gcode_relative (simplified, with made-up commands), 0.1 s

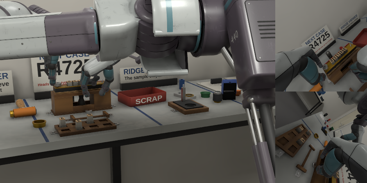R 580 331 887, 40 11 -91, -18 98 4, 18, tips 21 32 153, 23 84 155, 9 55 93. L 622 477 935, 7 -1 -100, -100 -1 -7, 11, tips 22 -35 153, 23 -81 155, 8 -54 93. Base. Camera -849 399 1240, 96 -15 -24, -16 -99 -1

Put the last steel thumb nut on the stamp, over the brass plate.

T1 G91 G1 X4.8 Y3.4 Z-9.6 A0.0 B0.0 C0.0 S17.2
T2 G91 G1 X0.0 Y0.0 Z0.0 A0.0 B0.0 C0.0 S11.7
